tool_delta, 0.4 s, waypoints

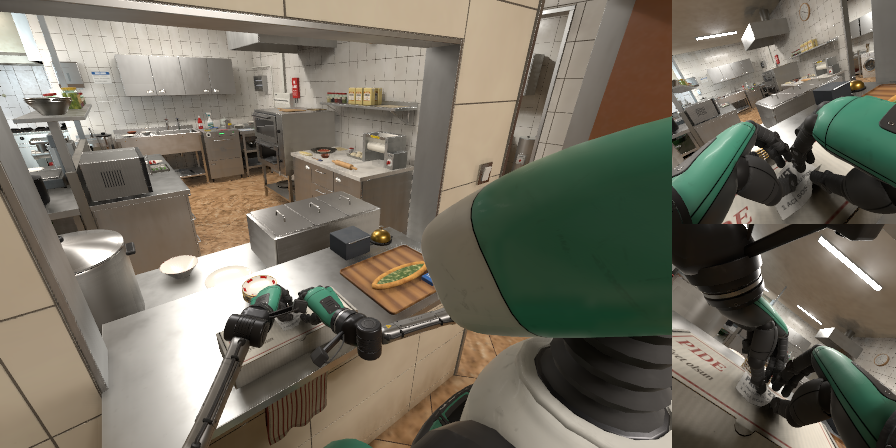R -88 519 598, -48 70 53, -45 -72 53, 6, tips 16 33 125, 24 54 125, 6 54 125, -10 42 56, -22 41 52. L -124 526 608, 28 83 47, 26 41 -88, 15, tips 16 -33 124, 24 -63 125, 7 -63 126, -10 -40 66, -21 -39 60. Base. Camera 606, 0 42 91, 100 0 0

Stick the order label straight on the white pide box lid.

R478496481500500500514t498494499i500508500m500508500r500498508l501497505 L499501503500499500509t496509501i500500500m500500500r500500500l500500500 B500500500
